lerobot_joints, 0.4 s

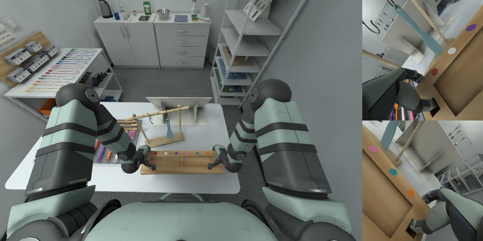R joints 108 4 4 133 5 61 0, 359 -197 125, -2 0 -100, 100 0 -2, 46, tips 13 12 105, 20 70 105, 5 70 105, -8 36 47. L joints 106 14 13 134 17 63 -2, 356 193 125, -1 1 -100, -100 0 1, 46, tips 13 -12 105, 20 -71 105, 6 -70 105, -9 -36 47. Torso joints 834. Base. Head 0 55. Camera 128 0 807, 57 0 -82, 0 -100 0
{"right_j1.pos": 108.1, "right_j2.pos": 4.0, "right_j3.pos": 4.0, "right_j4.pos": 133.3, "right_j5.pos": 5.5, "right_j6.pos": 61.4, "right_j7.pos": -0.3, "right_grip.pos": 57, "right_thumb_x.pos": 12.8, "right_thumb_y.pos": 11.6, "right_thumb_z.pos": 104.7, "right_index_x.pos": 20.0, "right_index_y.pos": 69.8, "right_index_z.pos": 105.1, "right_middle_x.pos": 5.4, "right_middle_y.pos": 70.0, "right_middle_z.pos": 105.0, "right_ring_x.pos": -8.2, "right_ring_y.pos": 35.8, "right_ring_z.pos": 47.1, "left_j1.pos": 106.2, "left_j2.pos": 13.7, "left_j3.pos": 12.9, "left_j4.pos": 133.8, "left_j5.pos": 17.2, "left_j6.pos": 62.8, "left_j7.pos": -2.1, "left_grip.pos": 57, "left_thumb_x.pos": 13.0, "left_thumb_y.pos": -12.0, "left_thumb_z.pos": 104.7, "left_index_x.pos": 20.0, "left_index_y.pos": -70.5, "left_index_z.pos": 105.2, "left_middle_x.pos": 5.7, "left_middle_y.pos": -70.5, "left_middle_z.pos": 105.1, "left_ring_x.pos": -8.6, "left_ring_y.pos": -36.2, "left_ring_z.pos": 46.8, "t1.pos": 834.4, "forward.pos": 0.0, "left.pos": 0.0, "turn_left.pos": 0.0, "pan.pos": 0.1, "tilt.pos": 55.0}

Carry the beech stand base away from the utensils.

{"right_j1.pos": 108.5, "right_j2.pos": 3.7, "right_j3.pos": 5.0, "right_j4.pos": 133.8, "right_j5.pos": 7.8, "right_j6.pos": 61.1, "right_j7.pos": 1.7, "right_grip.pos": 38, "right_thumb_x.pos": 15.1, "right_thumb_y.pos": 42.9, "right_thumb_z.pos": 95.7, "right_index_x.pos": 18.7, "right_index_y.pos": 53.8, "right_index_z.pos": 102.6, "right_middle_x.pos": 4.4, "right_middle_y.pos": 53.9, "right_middle_z.pos": 101.3, "right_ring_x.pos": -8.2, "right_ring_y.pos": 35.8, "right_ring_z.pos": 47.0, "left_j1.pos": 106.7, "left_j2.pos": 14.0, "left_j3.pos": 11.8, "left_j4.pos": 134.2, "left_j5.pos": 14.9, "left_j6.pos": 62.7, "left_j7.pos": -4.1, "left_grip.pos": 38, "left_thumb_x.pos": 15.0, "left_thumb_y.pos": -43.6, "left_thumb_z.pos": 95.6, "left_index_x.pos": 18.8, "left_index_y.pos": -55.1, "left_index_z.pos": 103.3, "left_middle_x.pos": 4.6, "left_middle_y.pos": -53.3, "left_middle_z.pos": 101.1, "left_ring_x.pos": -8.6, "left_ring_y.pos": -35.8, "left_ring_z.pos": 47.2, "t1.pos": 834.7, "forward.pos": -4.3, "left.pos": 16.7, "turn_left.pos": -0.1, "pan.pos": 0.2, "tilt.pos": 55.0}
